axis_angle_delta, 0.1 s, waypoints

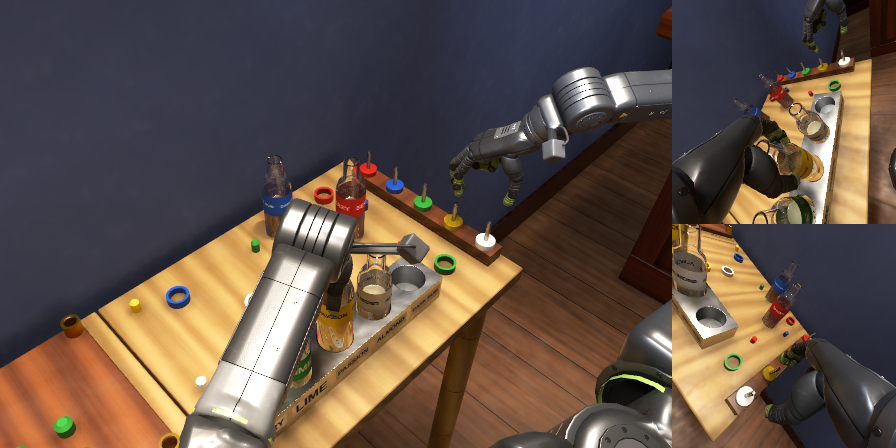R 469 -112 119, 0 0 -100, 84 54 0, 67, tips 15 6 124, 23 88 126, 6 88 126, -10 40 66, -21 39 60. L 408 233 156, 0 0 -100, -80 60 1, 44, tips 16 -16 124, 24 -75 125, 6 -75 126, -10 -42 56, -22 -42 51. Base. Camera -27 530 775, 60 -41 -69, -56 -83 0

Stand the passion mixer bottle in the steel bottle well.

right position: 0.0 0.0 0.0; gripper: 6.7; thumb: 0.0 0.0 0.0; index: 0.0 -0.1 0.0; middle: 0.0 0.0 0.0; ring: 0.0 0.1 0.0; little: 0.0 0.1 -0.1
left position: 0.0 0.0 -1.0; gripper: 3.0; thumb: 0.2 -2.3 -0.5; index: -0.1 1.2 -0.2; middle: -0.1 1.3 -0.4; ring: 0.0 0.0 0.0; little: 0.0 0.0 0.0
base: 0.0 0.0 0.0
